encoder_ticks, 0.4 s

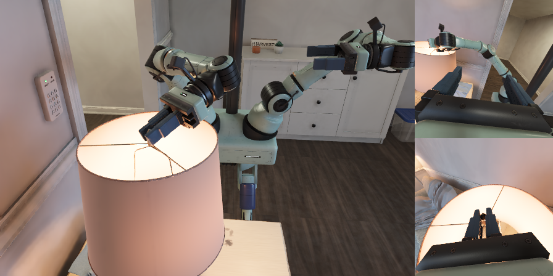R joints -2 41 49 66 64 -91 85, 587 -179 1203, 66 -65 -38, -70 -71 0, 13. L joints -77 -29 -70 90 38 91 98, 271 207 1287, -4 -100 -7, -100 4 6, 94. Torso joints 317. Camera 1123 -27 1511, -86 -5 -50, -7 100 1
2031,2513,2606,2801,2779,1013,3018,13,1168,1718,1252,3077,2481,3083,3161,94,317

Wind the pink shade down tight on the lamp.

2143,2432,2666,2930,2823,1157,2989,28,1169,1718,1255,3078,2481,3082,3161,94,317
